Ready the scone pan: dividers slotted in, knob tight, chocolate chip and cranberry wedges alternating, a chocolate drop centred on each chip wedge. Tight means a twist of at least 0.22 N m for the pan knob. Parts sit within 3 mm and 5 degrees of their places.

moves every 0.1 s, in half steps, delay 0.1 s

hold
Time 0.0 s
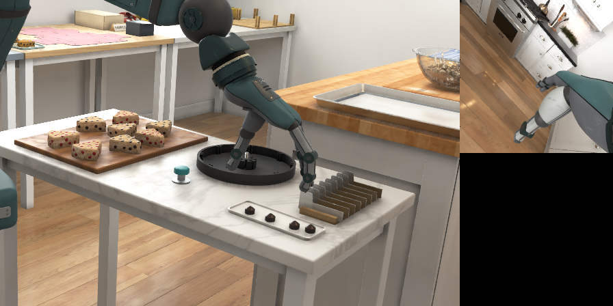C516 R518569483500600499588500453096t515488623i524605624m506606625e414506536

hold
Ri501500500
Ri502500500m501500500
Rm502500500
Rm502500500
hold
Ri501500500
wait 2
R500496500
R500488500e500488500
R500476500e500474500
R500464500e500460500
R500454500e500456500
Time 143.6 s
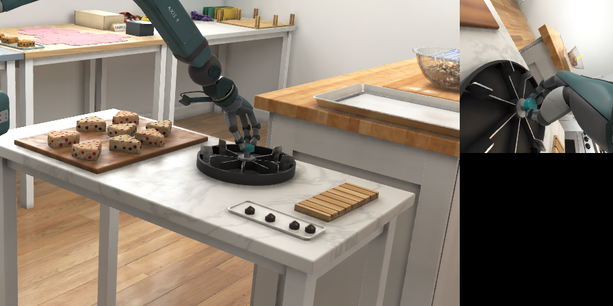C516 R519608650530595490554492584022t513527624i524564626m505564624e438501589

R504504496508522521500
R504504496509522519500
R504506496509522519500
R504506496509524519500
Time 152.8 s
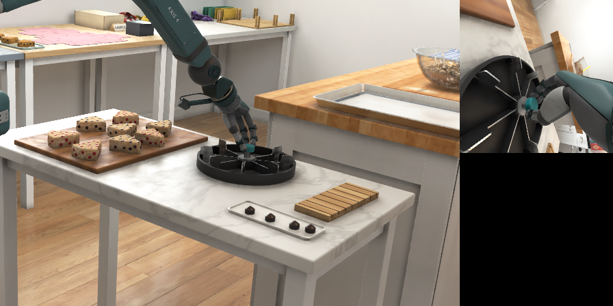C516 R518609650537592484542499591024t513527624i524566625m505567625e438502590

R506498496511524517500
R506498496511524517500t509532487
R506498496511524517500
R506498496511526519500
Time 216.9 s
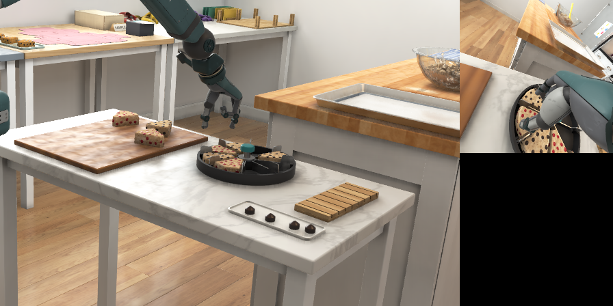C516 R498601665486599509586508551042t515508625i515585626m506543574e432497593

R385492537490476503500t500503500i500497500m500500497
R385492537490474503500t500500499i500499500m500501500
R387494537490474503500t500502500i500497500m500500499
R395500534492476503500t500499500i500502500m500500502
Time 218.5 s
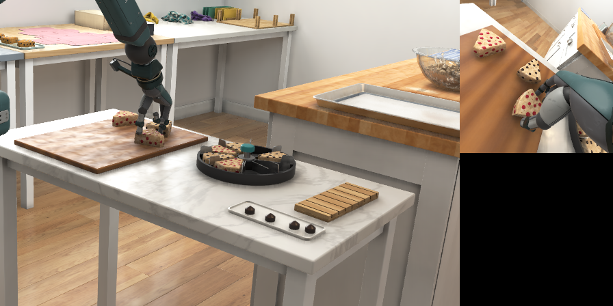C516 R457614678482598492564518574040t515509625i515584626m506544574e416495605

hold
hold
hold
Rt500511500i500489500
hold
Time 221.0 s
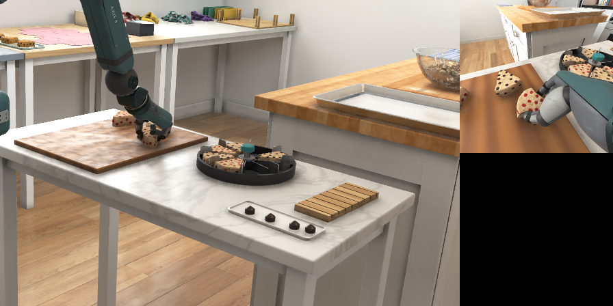C516 R457616677477576561597517516019t515522624i515569625m506544568e418495603

hold
R500500500500500500500
hold
hold
Rt500502500i500497500
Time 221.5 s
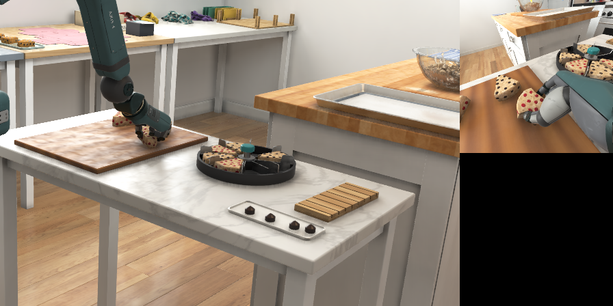C516 R457616676479572566598517513019t515522624i515569625m506544568e419496604

Rt500491501i500509501m500500502
Rt500479501i500522501
Rt500476500i500526500m500500502
Rt500480499i500520499m500500506
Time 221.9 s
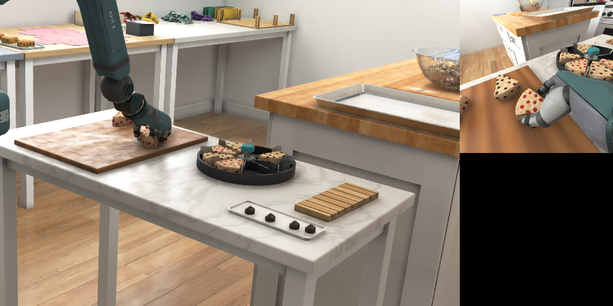C516 R457616676479572566598517513039t515510626i515584627m506544570e419496604

Rt500490499m500500506
Ri500504499m500500506
Ri500501500
R500500500
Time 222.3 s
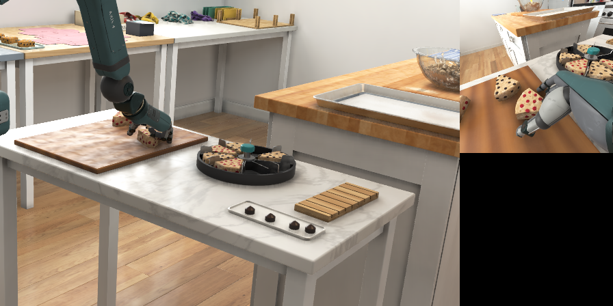C516 R457616676479572566598517513060t515495625i515598625m506543576e419496604

R500498500i500499500
R500492500
R500478500m500500499
R500470502495490492500
R500474504482470473500m500500498
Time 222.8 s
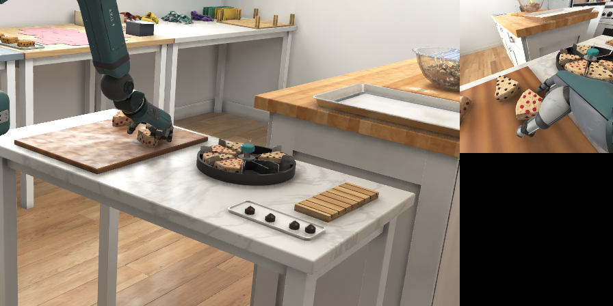C516 R457614676479572566598517513060t515495624i515598626m506543577e418495603

R498486506471452458500
R498490506468444449500
R496490506468442449500
R494490506468442449500
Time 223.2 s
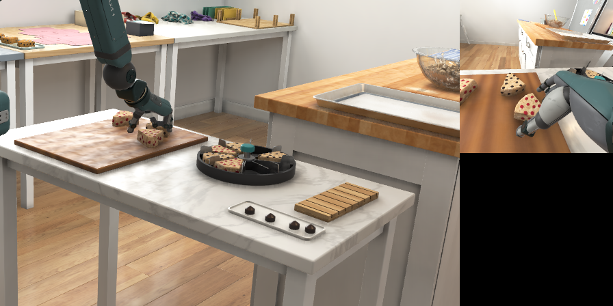C516 R458611676485589543590494544060t515495624i515598625m506543575e416491602

R494492506468442449500
R494494506470442450500
R492494503470442450500
R492494503470442450500
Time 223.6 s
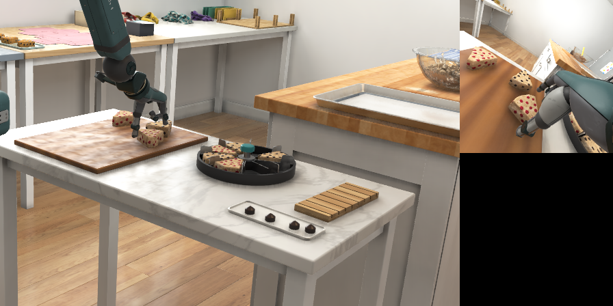C516 R457610676503598522564481575060t515495624i515598625m506543575e415489602

R492496501470442450500
R490498501470442450500
R490498499470442448500
R492498497470442448500
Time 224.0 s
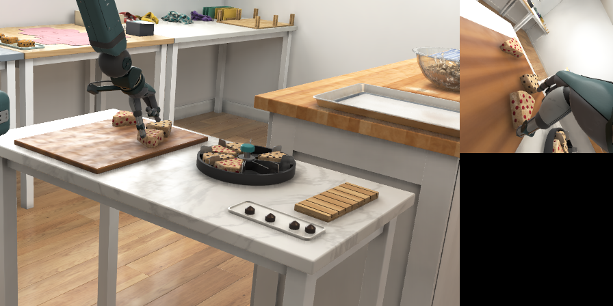C516 R457609676533594508521485597060t515495624i515598625m506543575e412488602

R494498498477454458500
R496500500488474477500
hold
hold
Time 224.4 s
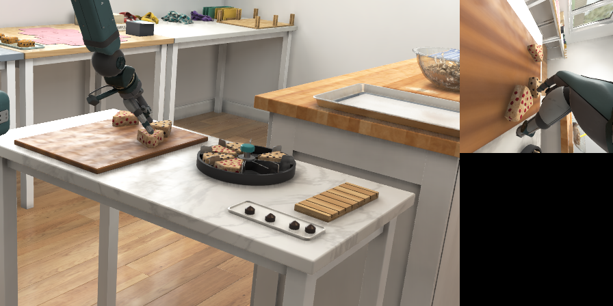C516 R456608676556582507488500599060t515495624i515598625m506543575e411488603

hold
R502516500
R502532502500502502500
R502540502
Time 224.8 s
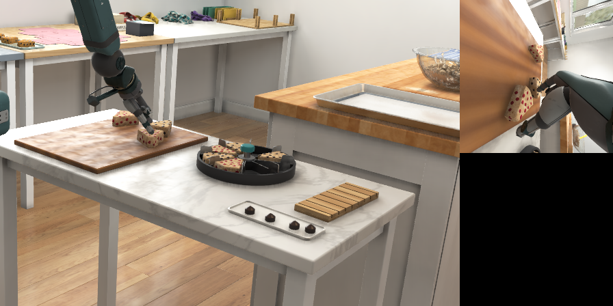C516 R456609676556582508487500599060t515495624i515598625m506543575e411489603

R502536500
R500522500
hold
hold
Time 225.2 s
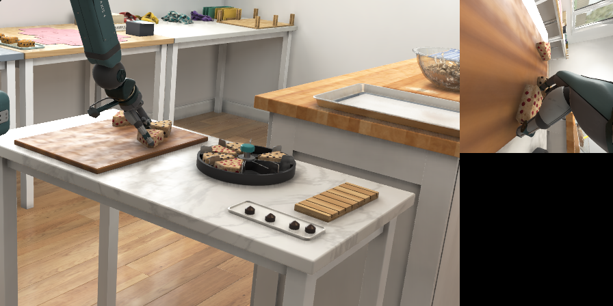C516 R457616676556583507488500599060t515495624i515598625m506543575e413494606

hold
Rt500509500i500491500
Rt500511500i500488500
Rt500511500i500489500
Rt501500500i500499500
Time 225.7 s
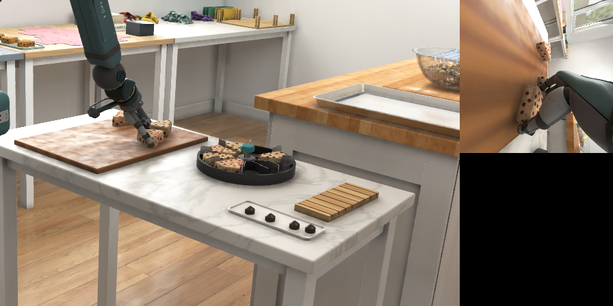C516 R457616676556583507488500599050t515502625i515590626m506543575e413494606

Rt500503500i500496500m500500497
Rt500504500
R500500500500504506500m500500497
R502498500499514516500m500500497
R506496502498522526500t500504500i500496500m500500497
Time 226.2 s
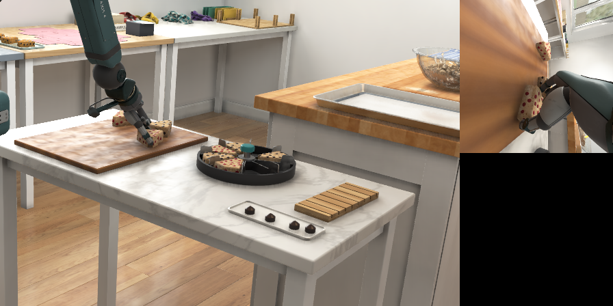C516 R457616676552585504492500600044t515506625i515586625m506544571e413494606

R506496502500526528500m500500497
R504496502500526528500
R504496502502526526500t500504500i500496500
R504494500502524520500
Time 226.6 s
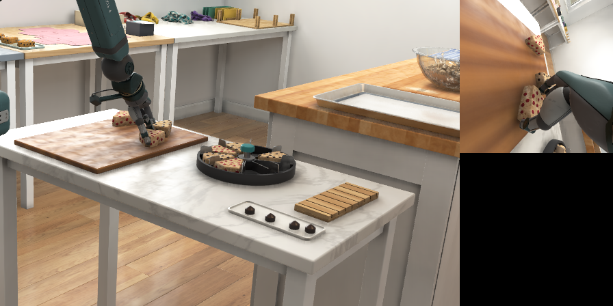C516 R457616676536593497508500600042t515507624i515585625m506544568e413493605

R504486500
R504472500500504504500i501496500
R510450499500502500500t501504500
R522438496500504500500
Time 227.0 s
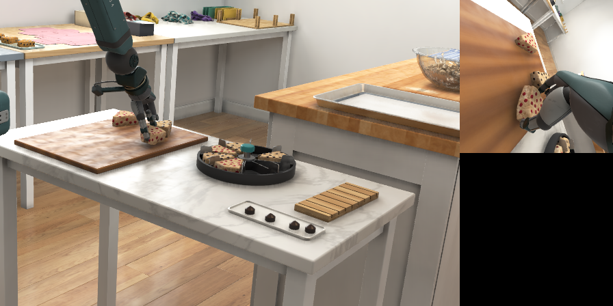C516 R458612676529595495517500599041t515508624i515584625m506544568e413491604

R545444491500508500500i500496500
R569460489500512500500t500504500
R591478487500516500500
R603488486500518500500
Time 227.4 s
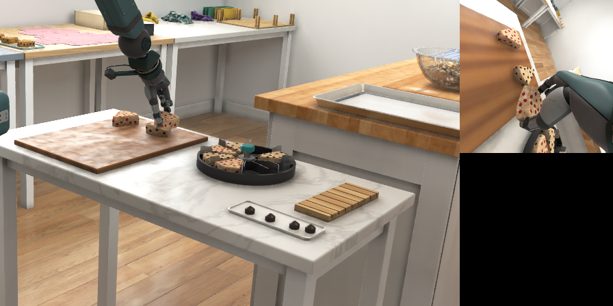C516 R468602675529596493523500597040t515509624i515583625m506544568e414487599

R612492482500518500500t500503500i500498500
R612490480500518500500t500502500m500500501
R612490480500516500500m500500502
R612492480500516500500t500501500i500499500
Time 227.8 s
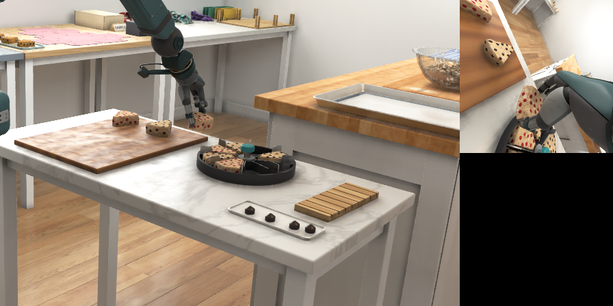C516 R493600671527596489536500593040t515509624i515583625m506544569e425494597

R612492482500516500500m500500502
R612492482500514500500t500502500i500498500m500500502
R608494482500514498500t500504500i500496500m500500501
R598500483502512498500t500505500i500495500m500500499
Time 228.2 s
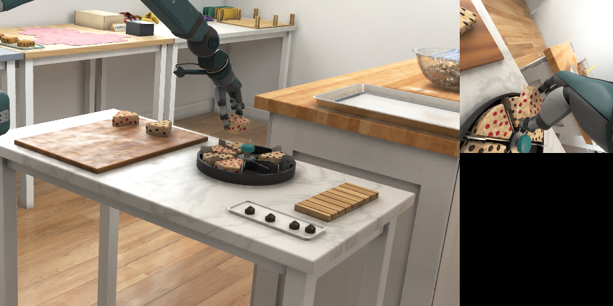C516 R513599668525596487545501589041t515508624i515584625m506543571e433501596

R581510486502510498500m500500498
R559516488500508500500t500504500m500500498
R529512494t500503500i500498500
Rt500502500
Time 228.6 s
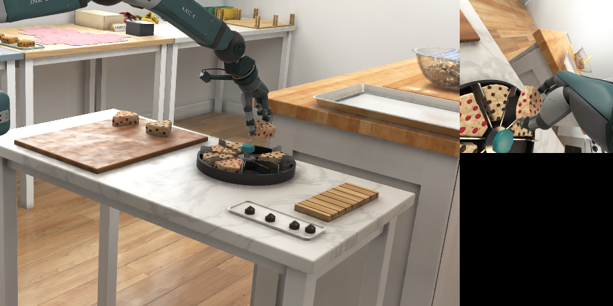C516 R528601665523596485551501586038t515509625i515582626m506544570e440514595

Ri500499500m500500501
R500498498500500498500t500501500
Rm500500502
hold
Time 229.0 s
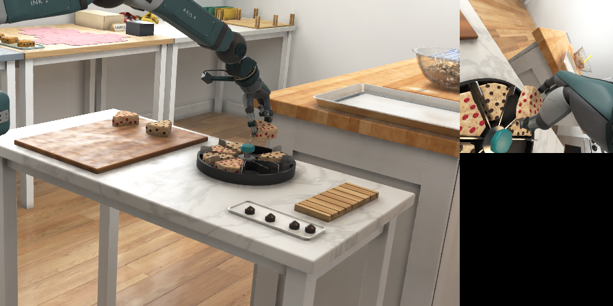C516 R528601665524596486551500586040t515509625i515583626m506543570e440516594

R500502500t500503500i500497500
R500520502t500505500i500496500m500500499
R500540502i500495500
R500548500m500500498
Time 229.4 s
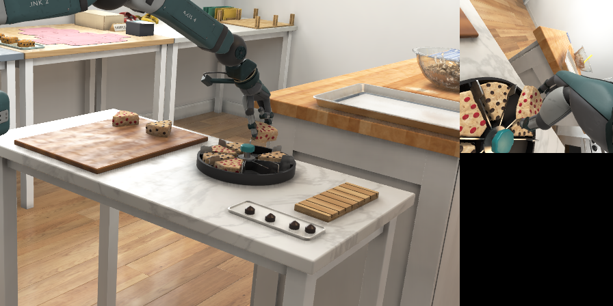C516 R528604665524596486551500586039t515509625i515583626m506544571e441517594

R500544500t500503500i501497500
R500536500t500502500
R498530500i500499500m500500501
R500518500t500501500
